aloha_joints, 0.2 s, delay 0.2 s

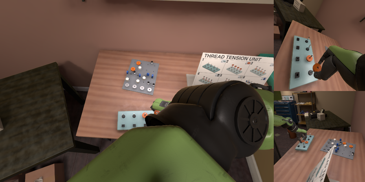R joints -60 49 128 -29 35, 201 -276 102, 1 -4 -100, 97 26 0, 18, tips 15 23 124, 15 68 126, 7 44 65, -10 43 58. Torso joints 849. Base. Head -40 62. Camera 98 -41 785, 36 -30 -88, -64 -77 0
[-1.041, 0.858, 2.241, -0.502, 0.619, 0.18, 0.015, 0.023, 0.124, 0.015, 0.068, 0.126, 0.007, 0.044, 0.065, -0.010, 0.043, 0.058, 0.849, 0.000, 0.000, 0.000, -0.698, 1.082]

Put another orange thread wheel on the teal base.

[-1.028, 0.830, 2.235, -0.518, 0.622, 0.03, 0.016, 0.030, 0.123, 0.016, 0.061, 0.124, 0.007, 0.044, 0.065, -0.010, 0.043, 0.058, 0.849, 0.000, 0.000, 0.000, -0.697, 1.082]
